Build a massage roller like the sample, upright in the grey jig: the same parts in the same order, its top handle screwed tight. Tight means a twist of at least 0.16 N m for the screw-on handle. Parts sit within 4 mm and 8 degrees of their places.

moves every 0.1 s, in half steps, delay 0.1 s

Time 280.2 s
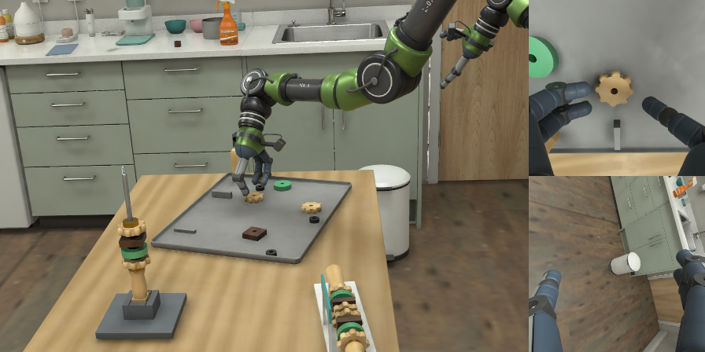C521 R613610736455554571519428567126t500425646i512574647m488574647e687602643 L483662652500600500455500411052t500536633i512465634m488466633e557589615

L501532499t500496497i500504497m500504497
L501524499t500495497i500505497
L501516499i500505497m500504497
L501510499t500497499i500504499m500503499
L501506499t500494500i500505500m500505500
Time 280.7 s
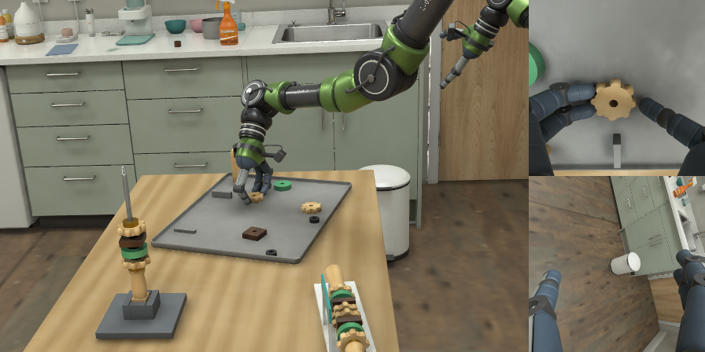C521 R613610736455554571519428567126t500425646i512574647m488574647e687602643 L483668652500600500455500411043t500531630i512470631m488470630e555588616

Li500505500
L503502500t500499500i500501500m500500501
Lt500497498i500502499m500502499
Lt500494497i500504498m500504498
Lt500493497i500505498m500505498
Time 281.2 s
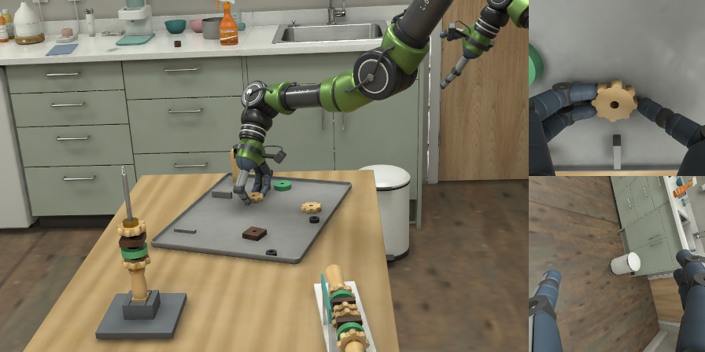C521 R613610736455554571519428567126t500425646i512574647m488574647e687602643 L482669653499600500455500411040t500529629i512472631m488472631e555588616

L501498499
L503488497t500493498
L503472497
L500450494
L498432486500498500500
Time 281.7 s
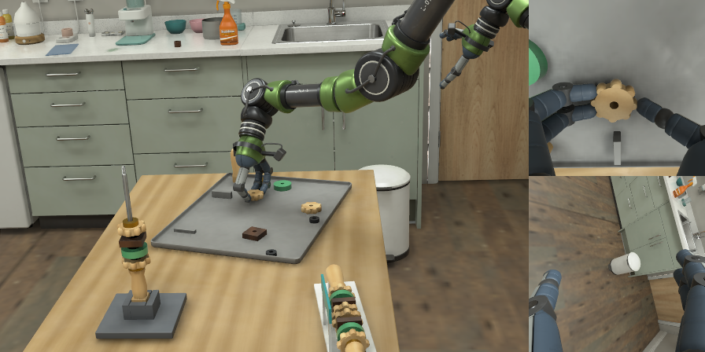C521 R613610736455554571519428567126t500425646i512574647m488574647e687602643 L483666653500600500455500411038t500528629i512473631m488472630e556588616

L488418462500496500500
L481414439500494500500
L471418416500492500500
L467426403500490500500
L464432396500488500500
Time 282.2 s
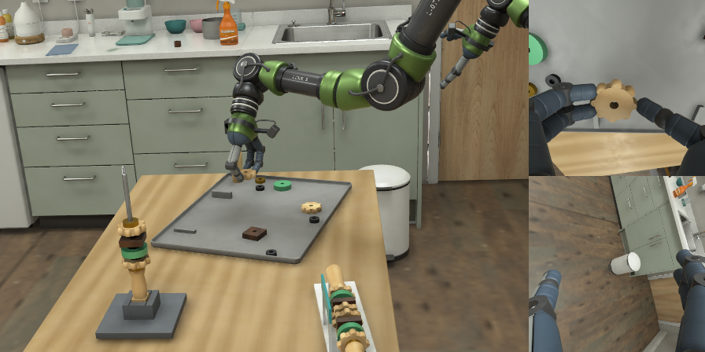C521 R613610736455554571519428567126t500425646i512574647m488574647e687602643 L478649641499600500459500409038t500528629i512473631m488472630e558591610

L464434393500488500500
L464434393500490500500
L464436393499490499500
L464436393499490499500
L464436393497488500500
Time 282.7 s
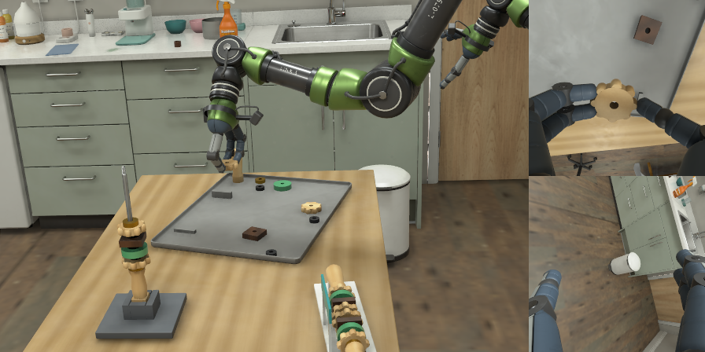C521 R613610736455554571519428567126t500425646i512574647m488574647e687602643 L470635618500600501466501406038t500528629i512473631m488472630e555592601

L465434395499490501500
L464434396499490501500
L464434393500490500500
L464436393500488500500
L464434393500490500500
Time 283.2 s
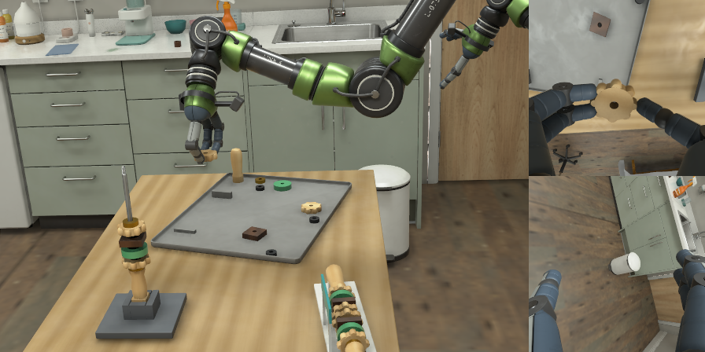C521 R613610736455554571519428567126t500425646i512574647m488574647e687602643 L461621595500600501474501403038t500528629i512473631m488472630e548590595

L465436395499490501500
L465434395499490501500
L465434395499490501500
L465434395500490500500
L465434395500488500500
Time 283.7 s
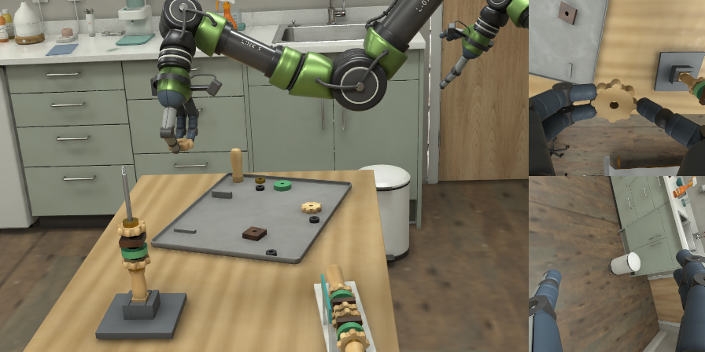C521 R613610736455554571519428567126t500425646i512574647m488574647e687602643 L453607571500600501482501402038t500528629i512473631m488472630e538584587

L465436392499486501500
L464442390497486500500
L464452387497490500500
L461464384500494500500t500494498i500505498m500506498
L463482383
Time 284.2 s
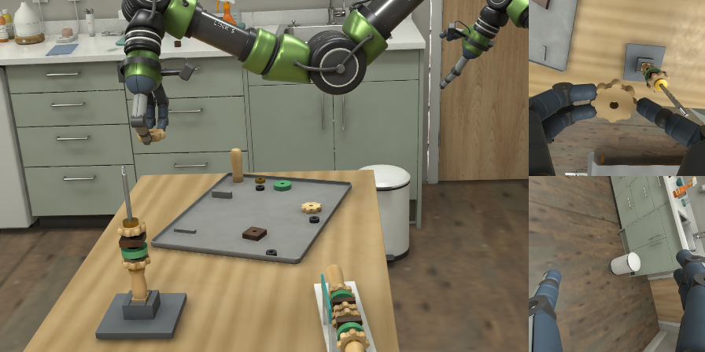C521 R613610736455554571519428567126t500425646i512574647m488574647e687602643 L444595547500600500491500400038t500528629i512473630m488472630e526572576

L464496387
L473506409
L480508435
L491506465
hold
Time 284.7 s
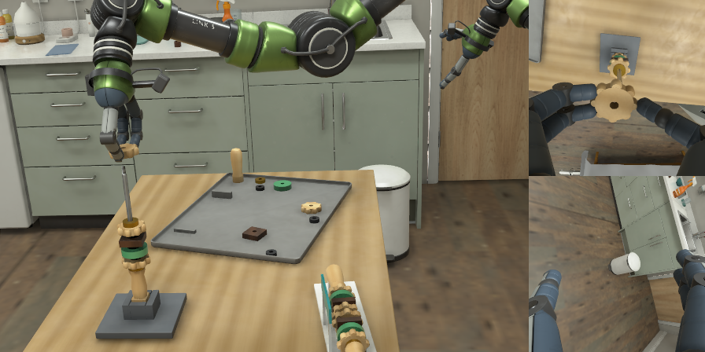C521 R613610736455554571519428567126t500425646i512574647m488574647e687602643 L437595527501600501491501400038t500528629i512473630m488473630e519562565

L503498497
hold
L503498500499500501500
hold
L503500500
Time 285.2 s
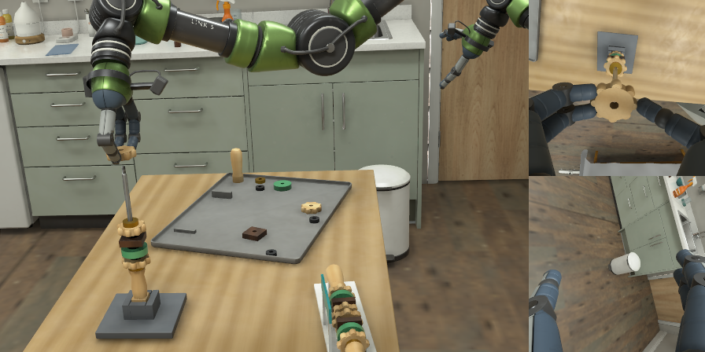C521 R613610736455554571519428567126t500425646i512574647m488574647e687602644 L436595526500600500491500400038t500528629i512473630m488473630e519561564

L504508499
L506520500
L506528500
L503530500
L503528500
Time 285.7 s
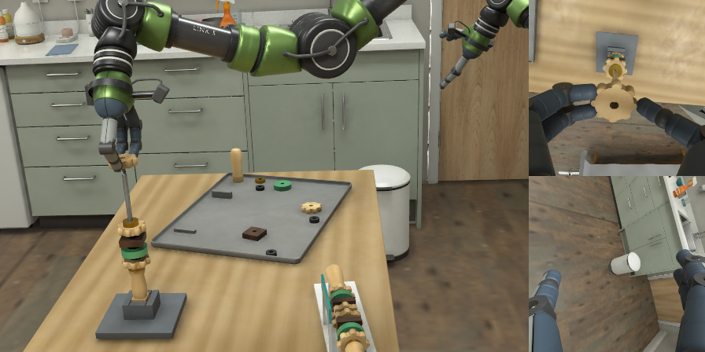C521 R613610736455554571519428567126t500425646i512574647m488574647e687602644 L436599526500600500491500400038t500528629i512473630m488473630e520562564

L503530500
L503534500
L503542500
L503556500
L504568499
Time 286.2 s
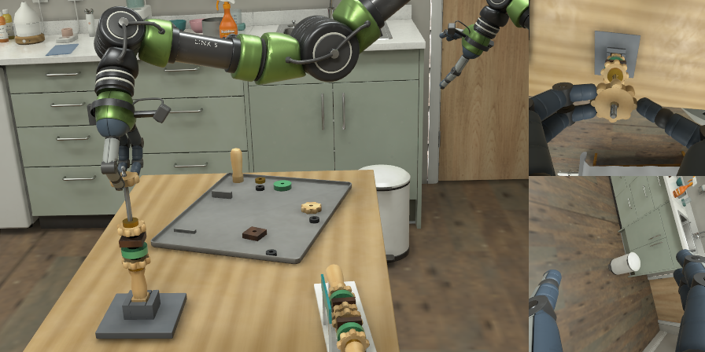C521 R613610736455554571519428567126t500425646i512574647m488574647e687602644 L436607526500600500491500400038t500528629i512473630m488473630e521564565

L504566499
L504554499t500496499i500504499m500504498
L503534500t500499500i500501500m500502500
Lt500501500i500499500m500499500
Lt500502500i500498500m500498500
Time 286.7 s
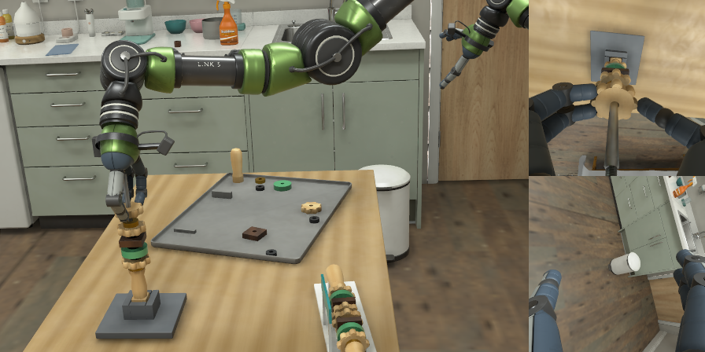C521 R613610736455554571519428567126t500425646i512574647m488574647e687602644 L436620526500600500491500400040t500529630i512472631m488472630e522565565

Lt500503500i500497500m500496500
Lt500504502i500496502m500496502
Lt500504503i500495503m500495503
Lt500503503
Lm500498502
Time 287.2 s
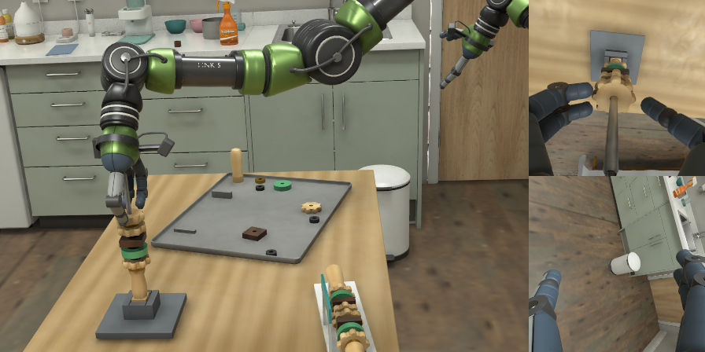C521 R613610736455554571519428567126t500425646i512574647m488574647e687602644 L436620526500600500491500400050t500534632i512467633m488467633e522565565

hold
L506498500
hold
L506498500
L504496502
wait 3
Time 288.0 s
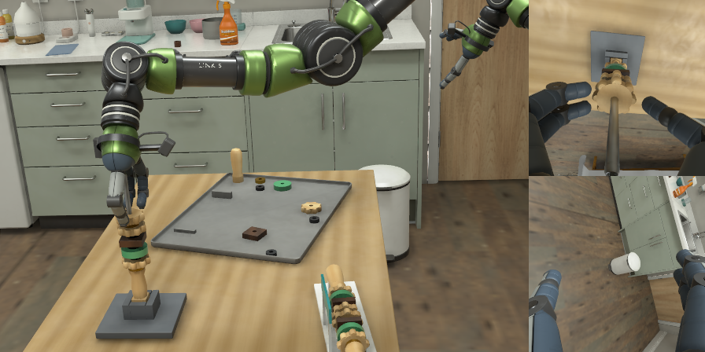C521 R613610736455554571519428567126t500425646i512574647m488574647e687602644 L436620526500600500491500400052t500535633i512466634m488465634e522566565

L523488499
L544480498
L569482511
L580490530t500496496i500504497m500504496
L573508564500506500500t500488496i500512497m500512496
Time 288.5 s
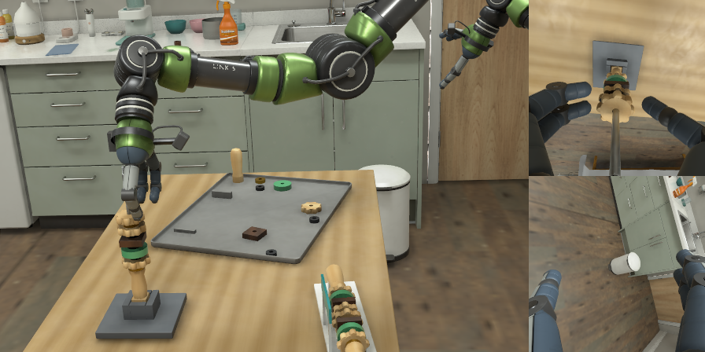C521 R613610736455554571519428567126t500425646i512574647m488574647e687602644 L444618527499600500491500400052t500535633i512466633m488466634e527572566

L558522593499512499500t500489497
L543530612499514499500t500494499i500506499m500506499
L537534617500514497500t500495500i500505500m500505500
L533534618501512499500t500499500i500501500m500501500
L534534617501512499500t500497499i500503499m500502500
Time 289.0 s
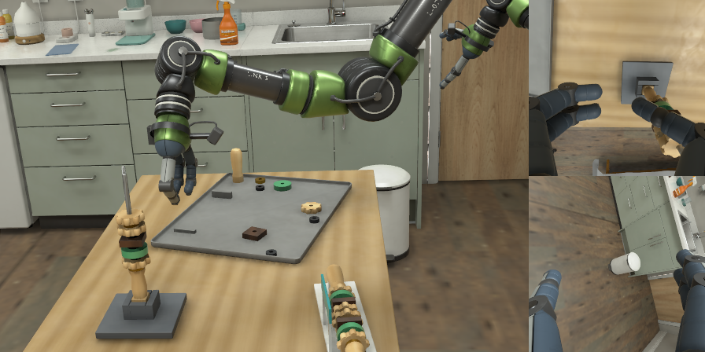C521 R613610736455554571519428567126t500425646i512574647m488574647e687602644 L456624551500600499482499402028t500523629i512478631m488478630e543587578

L534534617500512500500t500499500i500501500
L534534617500514500500t500497499i500503499m500502499
L533534618501514499500t500499500i500501500m500501500
L533534618503512500500t500497499i500502499m500503499
L533534618503512500500t500500501i500500501m500501501
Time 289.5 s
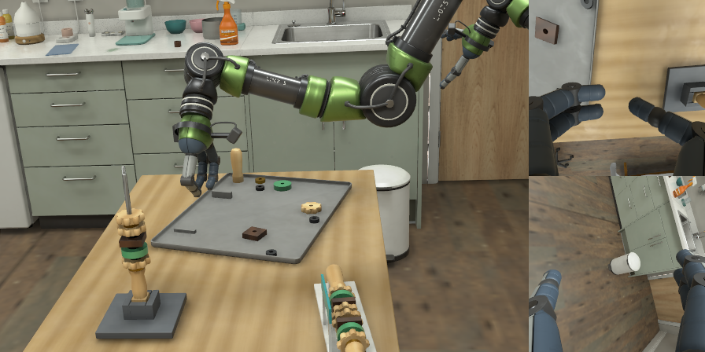C521 R613610736455554571519428567126t500425646i512574647m488574647e687602644 L462632577500600499472499404023t500520629i512480630m488479630e552593587

L536534618500512500500t500501501
L533532618500514500500
L534532617500514500500
L533532618503512500500
L533534618503512500500
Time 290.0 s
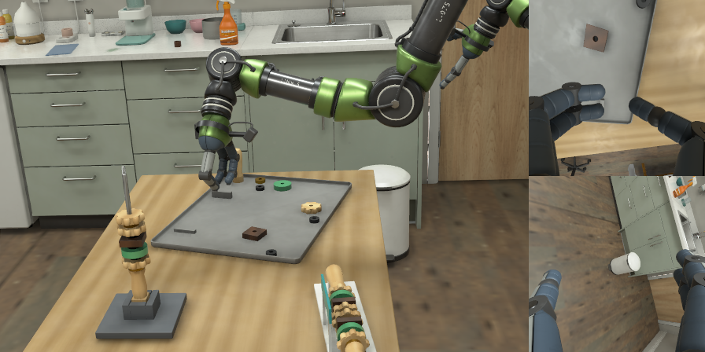C521 R613610736455554571519428567126t500425646i512574647m488574647e687602644 L469639600500600499464499407024t500521629i512480631m488480631e557595593

L533534618501512499500
L533534618500514500500
L534534617500514500500
L534534617501512501500
L531534617503512500500
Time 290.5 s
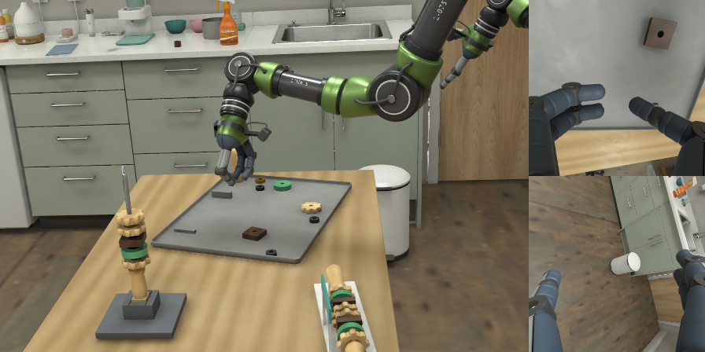C521 R613610736455554571519428567126t500425646i512574647m488574647e687602643 L476647627500600499455499411024t500521630i512480631m488480631e560594601

L531532617503514500500
L531534617501514499500
L534536617500514500500
L533536615
L530536609
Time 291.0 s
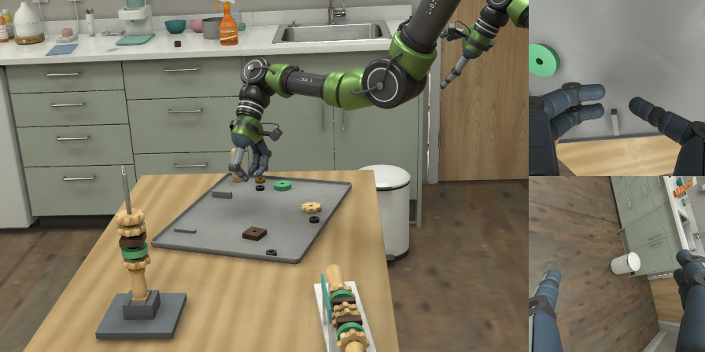C521 R613610736455554571519428567126t500425646i512574647m488574647e687602643 L482655653500600499446499416024t500521630i512480631m488480631e559591612

L524530591503502500500
L519522566
L512512538
hold
hold
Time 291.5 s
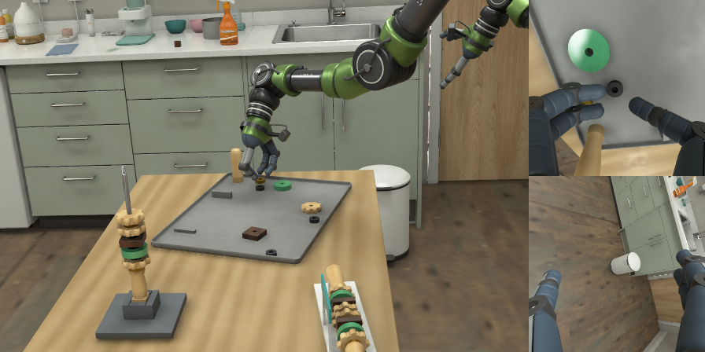C521 R613610736455554571519428567126t500425646i512574647m488574647e687602643 L487661669500600500445500416024t500521630i512480631m488480631e556585624

hold
hold
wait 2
L500500497
hold
L500500497
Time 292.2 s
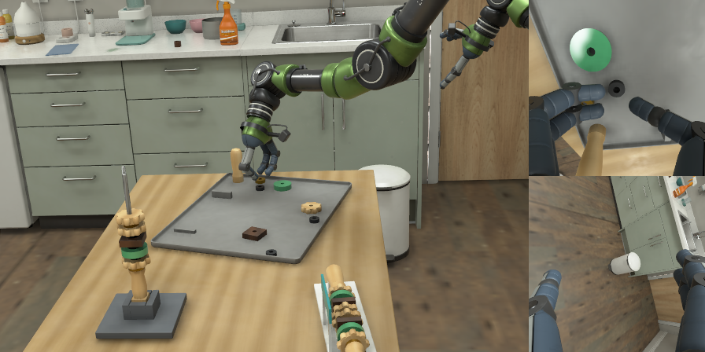C521 R613610736455554571519428567126t500425646i512574647m488574647e687602643 L487661669500600500445500416024t500521630i512480631m488480631e556584624

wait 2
L501514499
L501530499
L500540497
L500538497500500500500t500496500i500505500m500505500
L500526497t500495500
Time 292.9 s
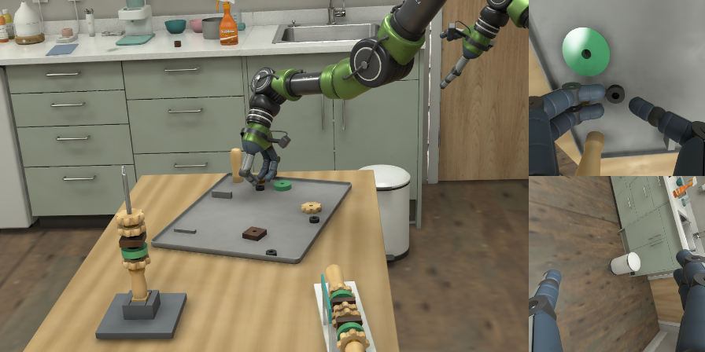C521 R613610736455554571519428567126t500425646i512574647m488574647e687602643 L486666669500600500445500416024t500521630i512480631m488480631e553582626

L501514499t500495500i500506500m500505500
L501504499t500495500i500506500m500505500
Lt500501500i500506499m500501499
Lt500499500i500501499m500502499
Lt500498499i500501498m500502498
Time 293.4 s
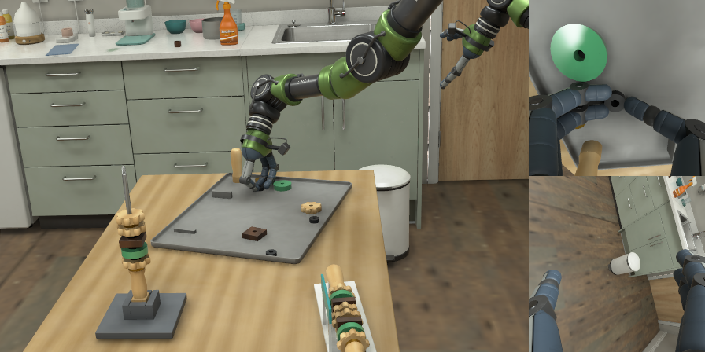C521 R613610736455554571519428567126t500425646i512574647m488574647e687602643 L486669669500600500445500416013t500516629i512487632m488485631e553581627

hold
hold
L504490499
L503474497
L500448494
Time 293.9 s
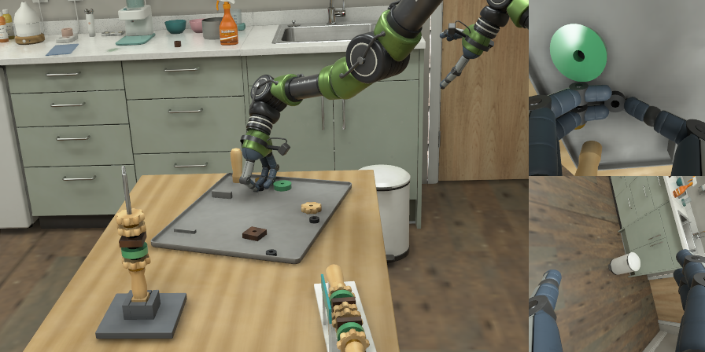C521 R613610736455554571519428567126t500425646i512574647m488574647e687602643 L486669669500600500445500416013t500516629i512486631m488485630e553582626

L495428483
L488416457500496500500
L480414432500492500500
L471420408500488500500
L466428396499488499500
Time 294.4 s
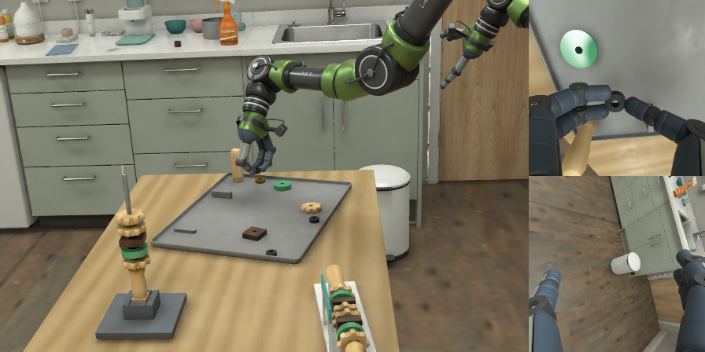C521 R613610736455554571519428567126t500425646i512574647m488574647e687602643 L484654663499600500447500415013t500516629i512486631m488485630e557587619

L463434389499486499500
L461436387499486499500
L463438386500486500500
L464438387499488501500
L464438387499488501500
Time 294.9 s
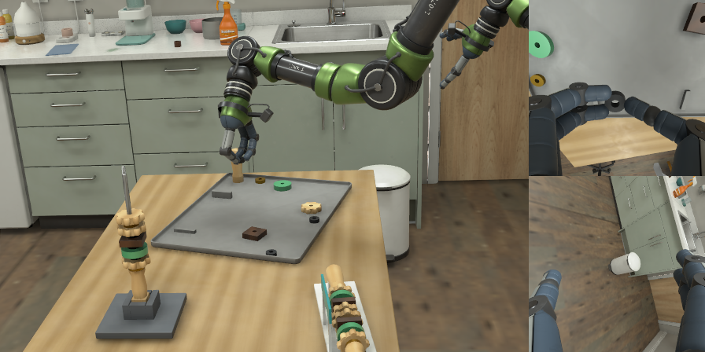C521 R613610736455554571519428567126t500425646i512574647m488574647e687602643 L476640640500600500455501410013t500516629i512486631m488485630e556591609

L464438390499488501500
L463438389499486499500
L463438389499486499500
L464438387500488500500
L465438389499488501500
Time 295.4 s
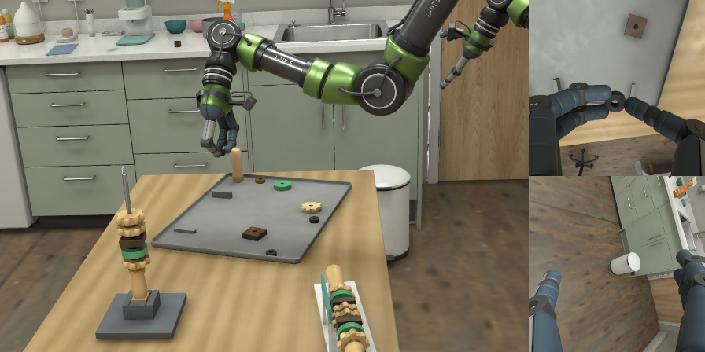C521 R613610736455554571519428567126t500425646i512574647m488574647e687602643 L467626615500600500464500407013t500516629i512486631m488485630e552591601

L465438389499488501500
L463436389499486501500
L464438387500486500500
L463436389500488500500
L465438389499488499500
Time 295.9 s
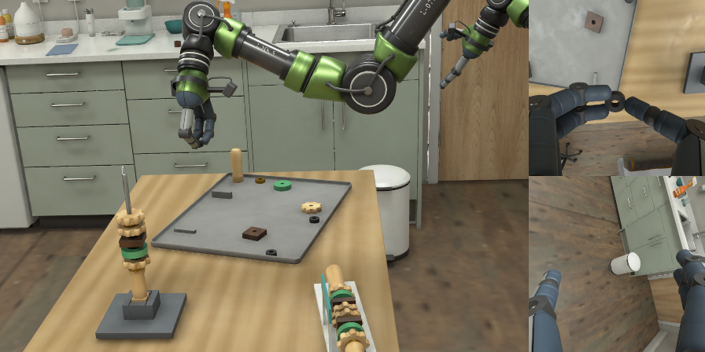C521 R613610736455554571519428567126t500425646i512574647m488574647e687602643 L459613591500600500474500403013t500516629i512486631m488485630e543587593

L465438389497488500500
L465438389499486501500
L465436389499486501500
L465438389499484501500
L464442387499484501500
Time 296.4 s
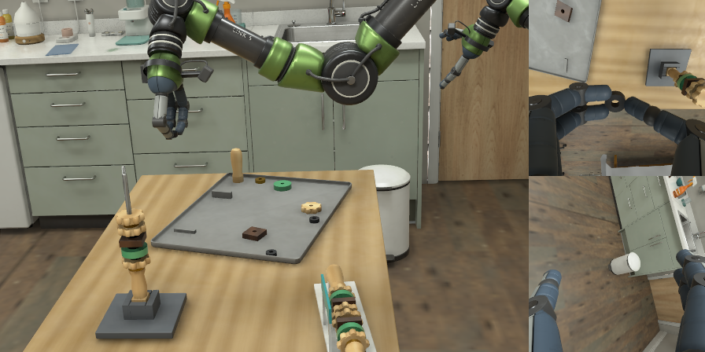C521 R613610736455554571519428567126t500425646i512574647m488574647e687602643 L450600566500600500483500401013t500516629i512486631m488485630e532579583

L464452385500488500500
L462466382500492500500
L463482380
L464496385
L472504405
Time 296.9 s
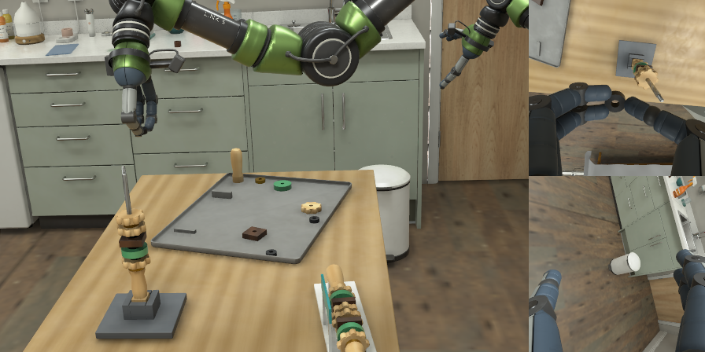C521 R613610736455554571519428567126t500425646i512574647m488574647e687602643 L441591540501600500492500400013t500516629i512486631m488485630e521566571

L479508431
L491506463
L498502486
hold
L503498500
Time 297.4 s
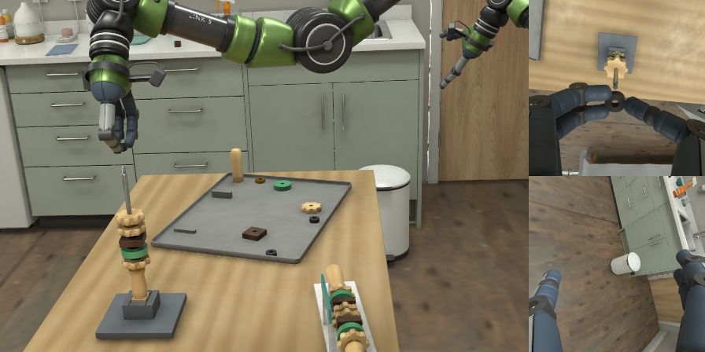C521 R613610736455554571519428567126t500425646i512574647m488574647e687602644 L436592526501600500492500400013t500516629i512486631m488485630e518560564

hold
L504502499t500497498i500501500m500501500
L504514499
L506530500500500503500
L504536502
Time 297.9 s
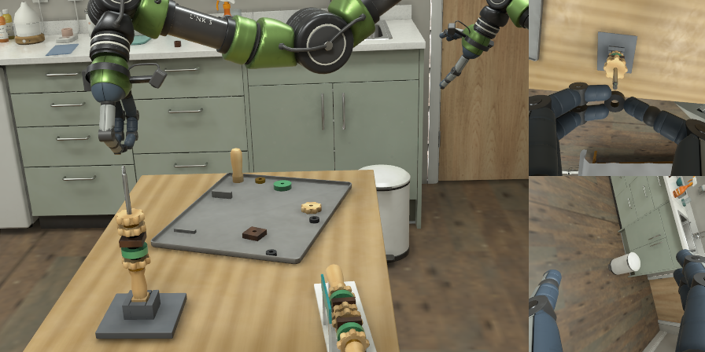C521 R613610736455554571519428567126t500425646i512574647m488574647e687602644 L436594526500600500492500400013t500515628i512486631m488485631e519561564

L504536502
L503532500
L504532499500500500500
L504534499
L504540499
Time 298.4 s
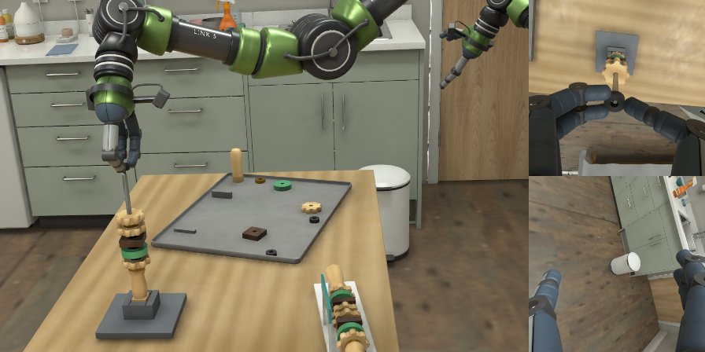C521 R613610736455554571519428567126t500425646i512574647m488574647e687602644 L436601526499600500492500400013t500515628i512486631m488485631e520563565

L503556500
L504568502
L504570502t500499500m500502499
L503558500
L503536500i500501500m500501500
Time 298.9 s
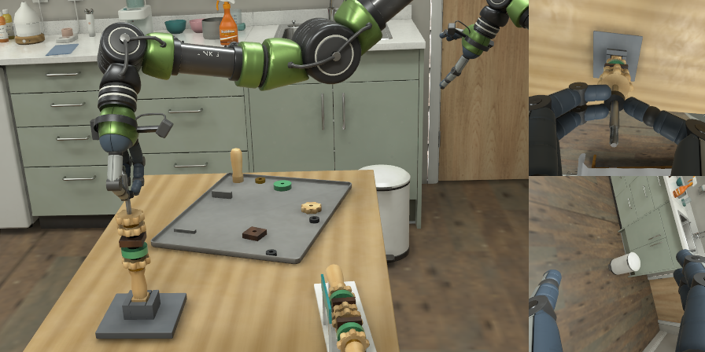C521 R613610736455554571519428567126t500425646i512574647m488574647e687602644 L436614526500600500492500400013t500515628i512486631m488485631e522565565

L504518499t500501500i500499500m500499500
Lt500502500i500497500m500497500
Lt500503500i500496500m500496500
Lt500503500i500495500m500496500
hold
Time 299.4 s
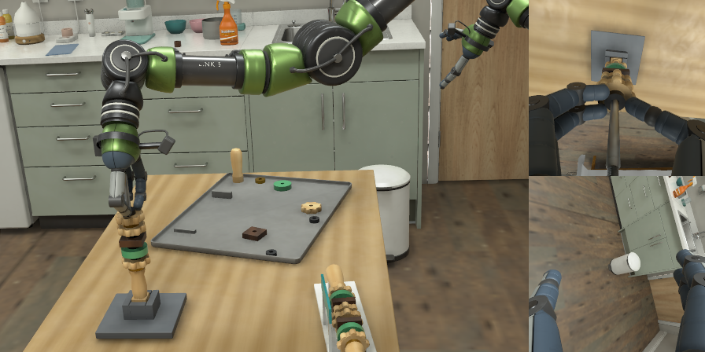C521 R613610736455554571519428567126t500425646i512574647m488574647e687602644 L436619526500600500492500400017t500517629i512483631m488482631e522566565

Lt500502500
Lt500502501
Li500500499
L504496502
hold
L504496502
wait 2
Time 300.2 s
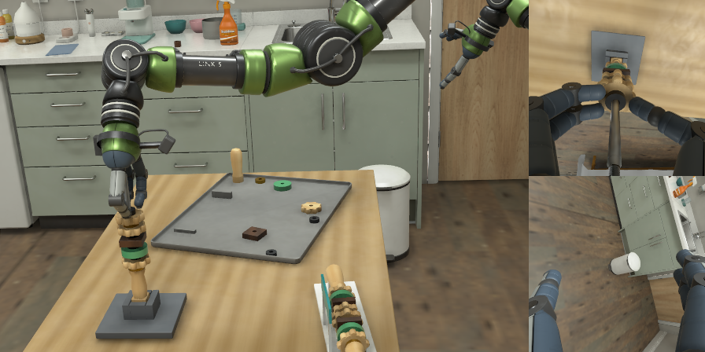C521 R613610736455554571519428567126t500425646i512574647m488574647e687602644 L436619526499600500492500400024t500521630i512480630m488480631e522566565

L523488499
L544480498
L569484508
L582496523500502500500t500504500i500496500m500496499
L581520549500508500500t500512500i500488500m500488499
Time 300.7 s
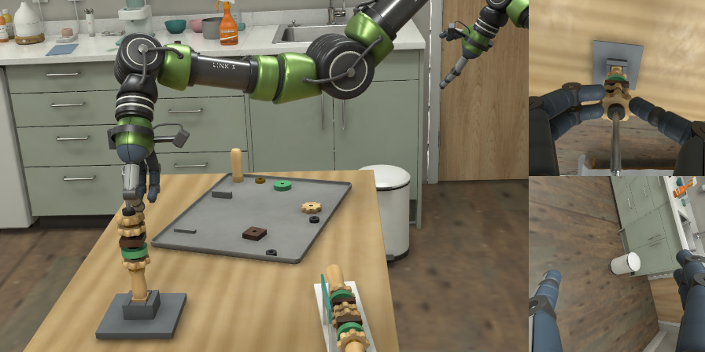C521 R613610736455554571519428567126t500425646i512574647m488574647e687602644 L444617527499600500492500400024t500521630i512480630m488480631e527572566

L568540573501516499500m500489500
L557554591501522499500
L550558598500522497500
L548560599500520500500
L548558599500520500500
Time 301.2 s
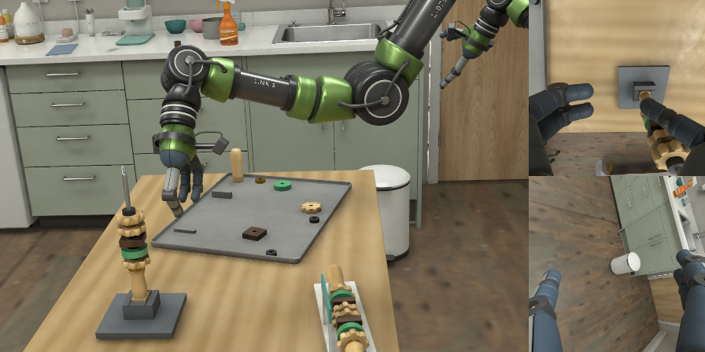C521 R613610736455554571519428567126t500425646i512574647m488574647e687602644 L458627544500600500479500402047t500533630i512469630m488468631e544587574

L548558599500520500500
L548558599500520500500
L548560599501520499500
L548560599501520499500
L547560600501520501500
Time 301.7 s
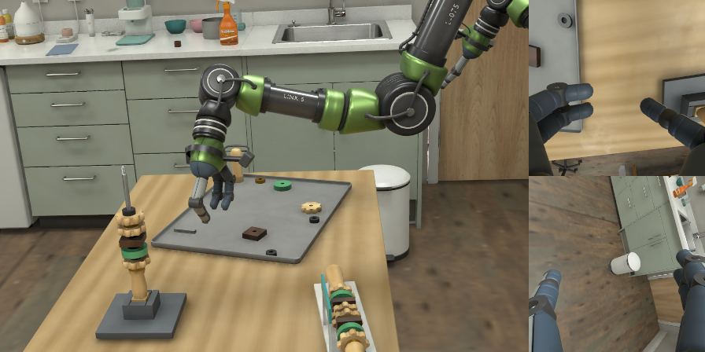C521 R613610736455554571519428567126t500425646i512574647m488574647e687602644 L468640566500600500464499407047t500533630i512468630m488468631e558596583

L547558600501520501500
L547558600501522501500
L548556599501520499500
L548554599501514499500
L545548596
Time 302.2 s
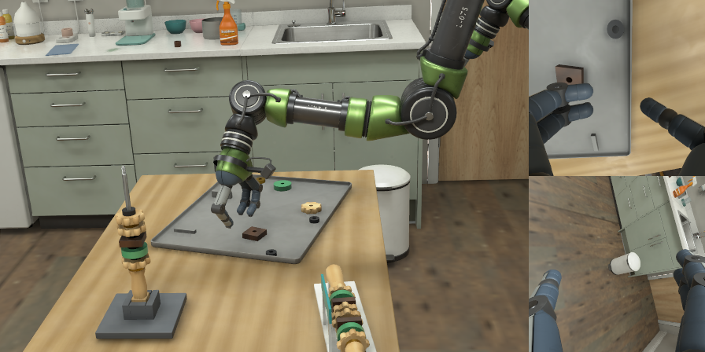C521 R613610736455554571519428567126t500425646i512574647m488574647e687602644 L477653589500600500450499413047t500533630i512468630m488468631e571600588

L539540580
L529528560
L519516534
hold
hold
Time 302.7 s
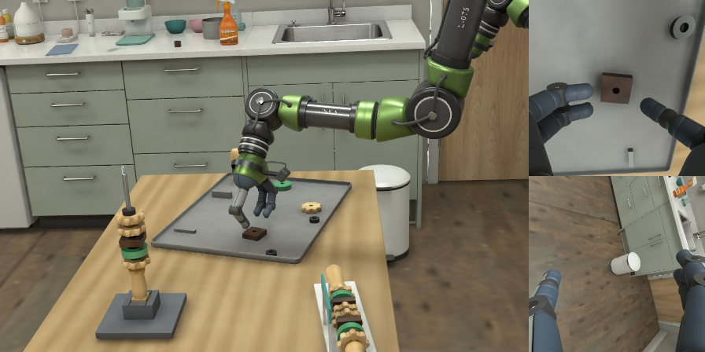C521 R613610736455554571519428567126t500425646i512574647m488574647e687602644 L484661603500600500449500414047t500533630i512468630m488468631e575601591

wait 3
L500498500
hold
L499498499
hold
hold
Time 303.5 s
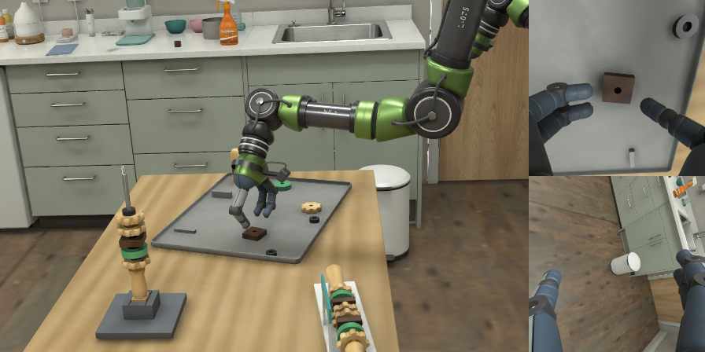C521 R613610736455554571519428567126t500425646i512574647m488574647e687602644 L484661603500600500449500414047t500533630i512468630m488468631e575601591

hold
L503516500
L503530500500502500500
L501540499
L501536499t500496500i500504500m500504500
L501526499i500505500
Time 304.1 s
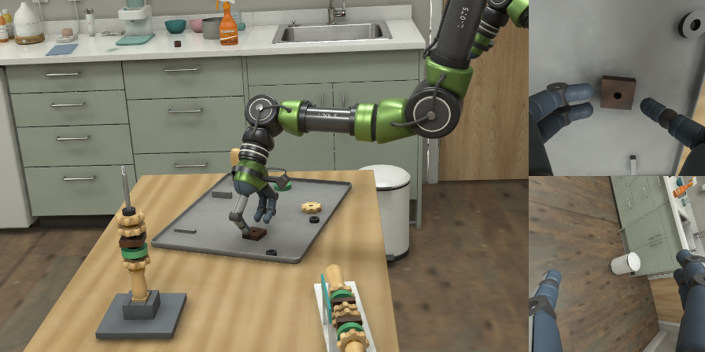C521 R613610736455554571519428567126t500425646i512574647m488574647e687602644 L484665603500600500448500414047t500533630i512468630m488468631e574600591

L501514499t500495500i500505500m500505500
L501506499t500495500i500505500m500505500
Lt500495500i500505500m500505500
Lt500497500i500505500m500505500
Lt500498499i500501499m500501499
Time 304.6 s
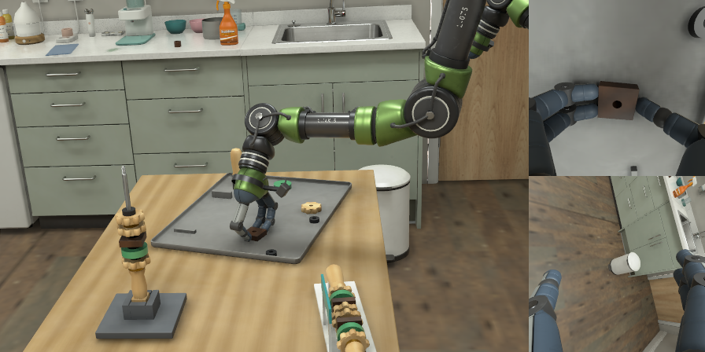C521 R613610736455554571519428567126t500425646i512574647m488574647e687602644 L484669603500600500448500414035t500527630i512475631m488475631e574600591

Lt500496498i500502499m500502499
Lt500493497i500504498m500504498
Lt500493497
L503498500m500505498
L503488500
L501472499
L499452496
L496434490
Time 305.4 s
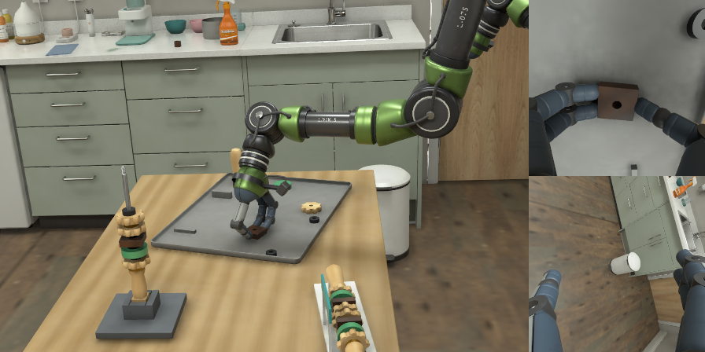C521 R613610736455554571519428567126t500425646i512574647m488574647e687602644 L484667603500600500448500414033t500526629i512475630m488475630e574600591

L489416475500498500500
L477404459500494500500
L464400441500488500500
L459406430500482500500
L453410424499480501500
